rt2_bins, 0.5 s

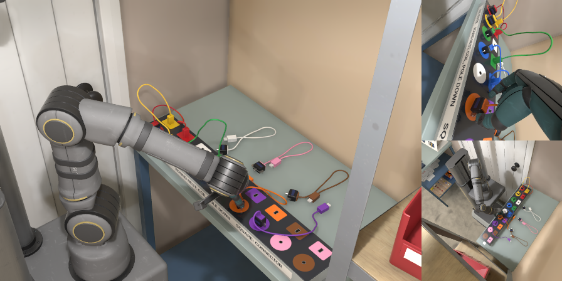R 351 -131 928, 31 -14 -94, 49 87 4, 21, tips 12 16 104, 12 63 105, 6 37 61. Base. Camera -251 -778 1838, 48 59 -65, 78 -62 1

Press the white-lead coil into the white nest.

0 158 155 178 153 168 126 191 128 128 128 128 128 128 128 128 128 128 128 128
